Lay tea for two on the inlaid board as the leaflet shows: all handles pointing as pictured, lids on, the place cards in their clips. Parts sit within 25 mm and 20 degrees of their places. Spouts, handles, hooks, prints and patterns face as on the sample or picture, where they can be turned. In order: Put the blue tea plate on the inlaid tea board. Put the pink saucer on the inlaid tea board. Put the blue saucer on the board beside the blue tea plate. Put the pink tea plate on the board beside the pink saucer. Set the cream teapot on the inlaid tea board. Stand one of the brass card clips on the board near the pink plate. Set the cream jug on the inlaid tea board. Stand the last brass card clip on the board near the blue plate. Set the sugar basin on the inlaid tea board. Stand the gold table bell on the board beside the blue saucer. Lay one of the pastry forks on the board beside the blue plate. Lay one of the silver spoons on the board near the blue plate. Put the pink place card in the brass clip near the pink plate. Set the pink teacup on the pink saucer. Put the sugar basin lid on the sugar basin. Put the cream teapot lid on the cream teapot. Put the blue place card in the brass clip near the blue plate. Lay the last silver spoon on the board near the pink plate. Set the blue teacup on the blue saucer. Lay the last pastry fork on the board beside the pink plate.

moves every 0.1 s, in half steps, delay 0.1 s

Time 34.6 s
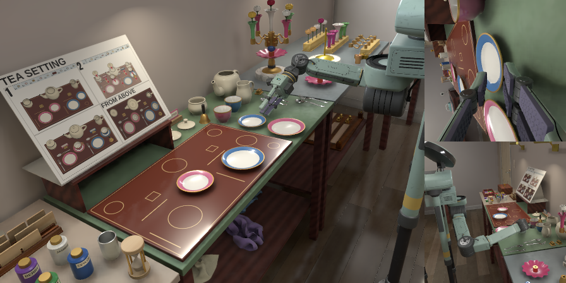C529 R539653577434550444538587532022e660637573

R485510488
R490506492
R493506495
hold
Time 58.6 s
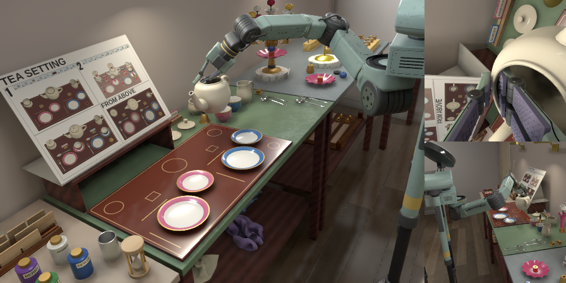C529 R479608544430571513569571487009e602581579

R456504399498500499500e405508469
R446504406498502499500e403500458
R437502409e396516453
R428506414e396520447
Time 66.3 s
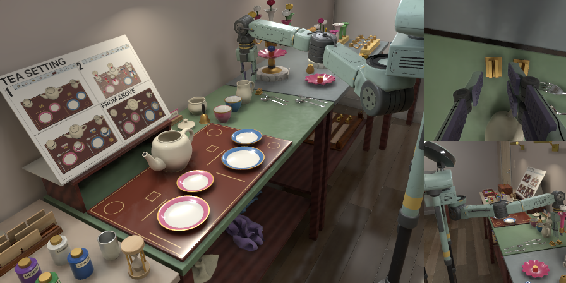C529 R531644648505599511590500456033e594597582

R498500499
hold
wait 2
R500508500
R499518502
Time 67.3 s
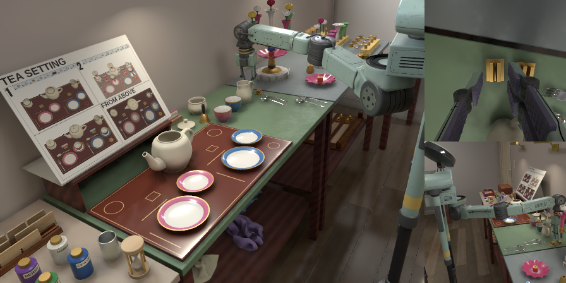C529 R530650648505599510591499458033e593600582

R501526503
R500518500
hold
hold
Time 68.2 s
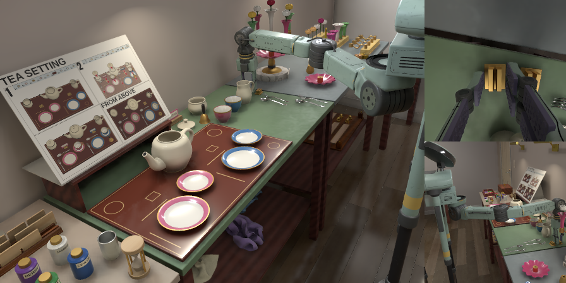C529 R530655649505599511591500458026e595603583

hold
hold
hold
hold
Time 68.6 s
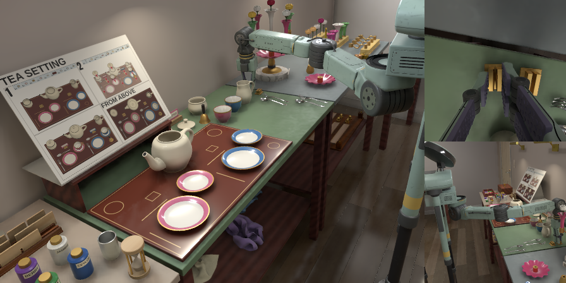C529 R530655649505599511591500458016e595603583

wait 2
R500488500
R500474500500498500500
R497448497500496500500
R494428489500494500500
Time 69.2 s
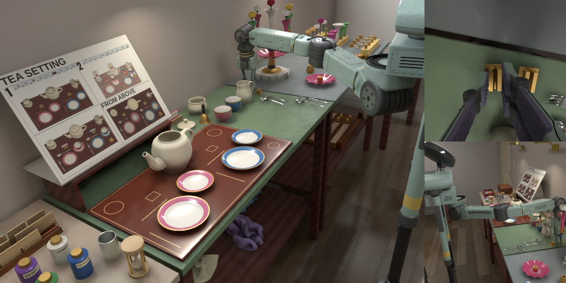C529 R531652649505599511591500459016e595602583

R486410471500486500500
R479408455500476500500
R473414438500466500500
R468430428500462500500
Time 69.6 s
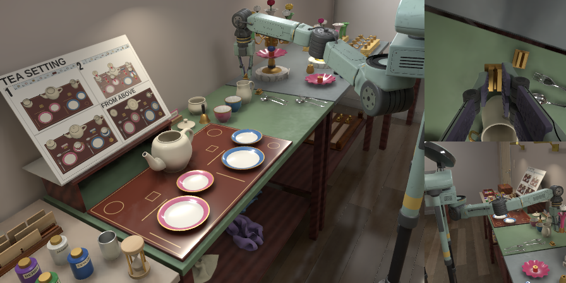C529 R527634642503599512596500471016e595593581

R463446419498460499500e508478497
R461456414498460499500e503486497
R459466411498460499500
R458472409498460499500
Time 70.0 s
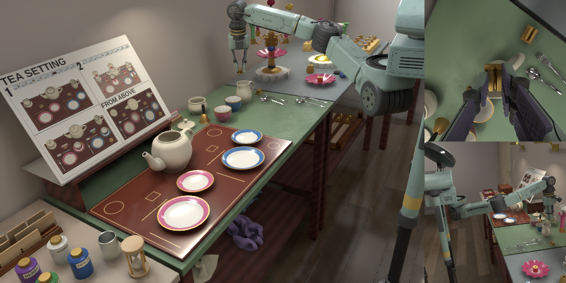C529 R519623624500599512600500500016e597588580

R456478408498460499500
R456482408500460500500
R458486409499462502500
R458488409497462501500
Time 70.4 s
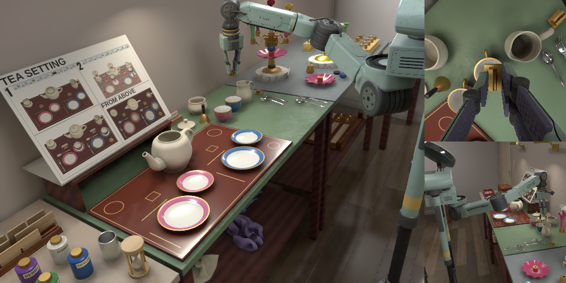C529 R510618605497599512595499530016e596585579

R457492406498460499500
R455492405500460500500
R456492404500460500500
R458492404498460499500
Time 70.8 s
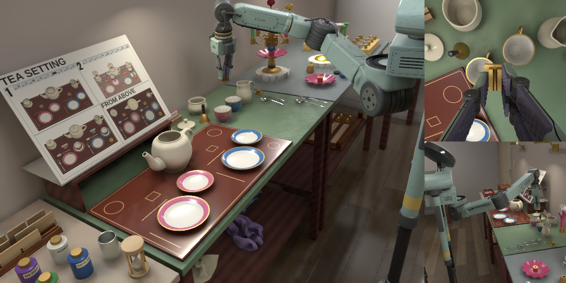C529 R501616585493599511583499556016e591584577

R456494404498460499500
R457494406500460500500e453506482
R456494408499460502500
R456494404497460501500
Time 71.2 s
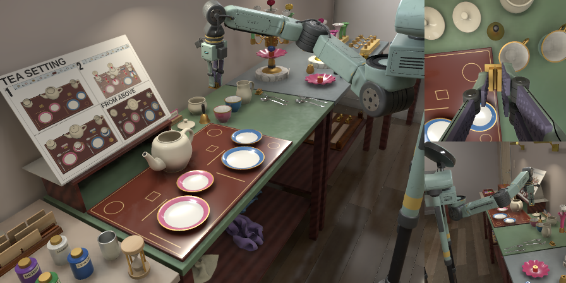C529 R491615565491599508563499578016e582584574

R457492406498462499500
R459492407500460500500
R456492404499458502500
R456494404499460502500
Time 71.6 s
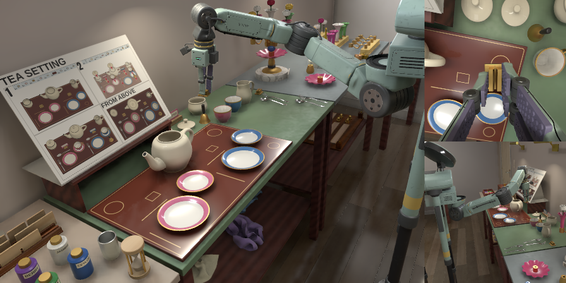C529 R482613545490599505537500593016e571584567

R455494405500462500500
R457494406500460500500
R458492404499460502500
R459492407499460502500
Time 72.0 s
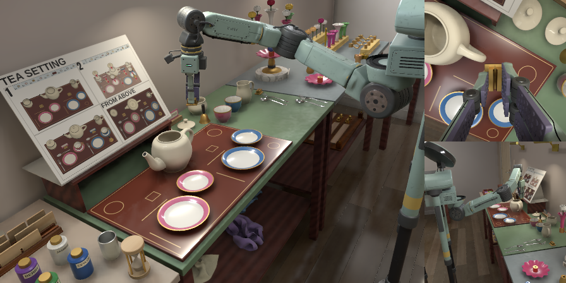C529 R473612524489599501509500600016e559583557

R457494406500460500500
R455496405500460500500
R456500404499460502500
R459504407499462502500
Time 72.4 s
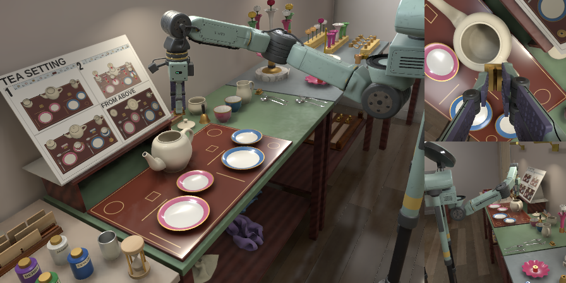C529 R464611504490599498479500598016e548582543

R458508404499460502500
R458514404499460502500
R458522409499462502500
R459530413499462502500
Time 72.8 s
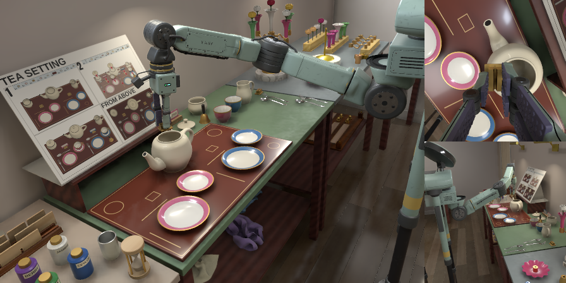C529 R455614484490599494452501588016e539583526

R461542414499460502500
R465554420501460503500
R467572429501462503500
R473586442500468500500
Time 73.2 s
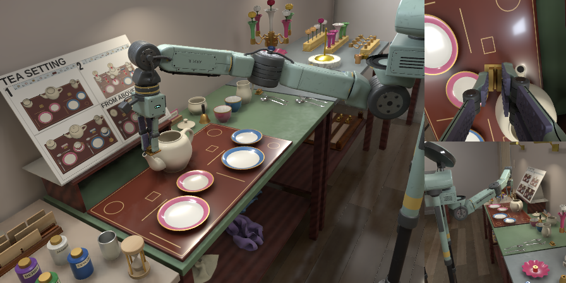C529 R447623466492599492429500570016e532587506

R481592460500478500500
R489584479499486502500
R495564492499492502500
R498538499
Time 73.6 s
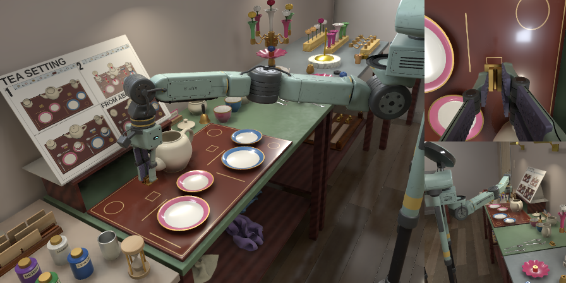C529 R443642459493599490419500558016e530597498

R500516500
hold
hold
hold
R503506499
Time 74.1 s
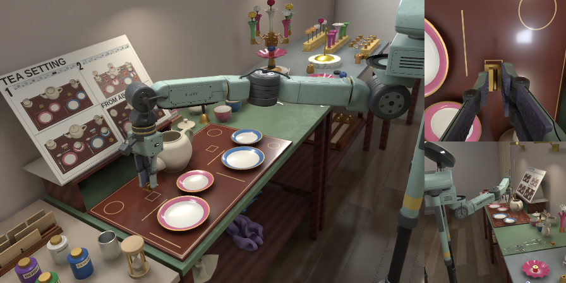C529 R443645459493599490418500558016e529599500

R505514498
R503524497
R503528499
R500526500
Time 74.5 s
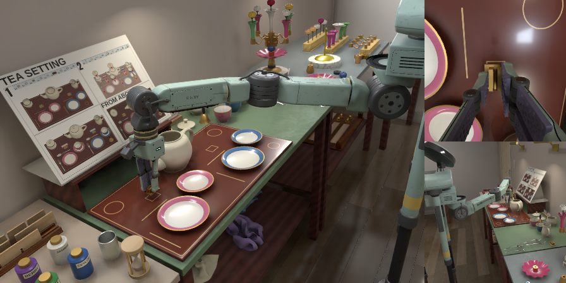C529 R444649458493599490418500558016e529601501

R499518502
R500510500
R500504500500500500512
R500500500
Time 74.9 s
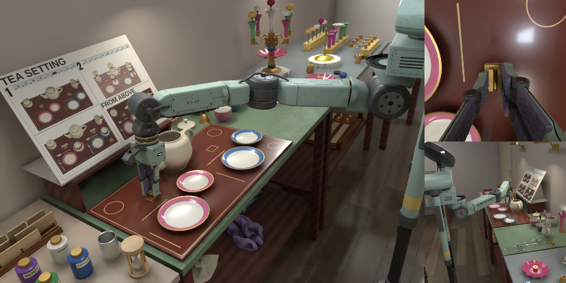C529 R444653458493599490418500558016e529603503

hold
hold
hold
hold
R500488500
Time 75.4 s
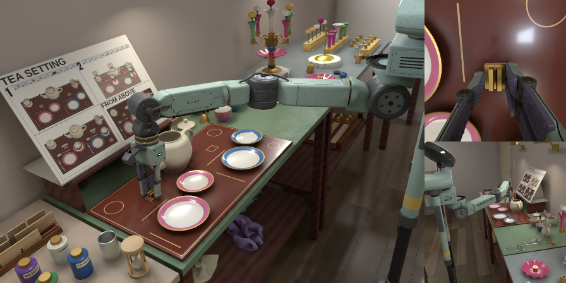C529 R444653458493599490418500558028e529603503

R502474501
R502450501
R503430503
R508408507500502500500
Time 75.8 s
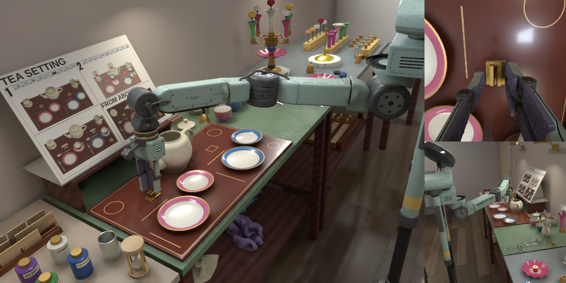C529 R444647459493599490419500558028e529600502

R516394515500502500540
R527396523503502499540
R541404533503504499540
R559422547501504498540
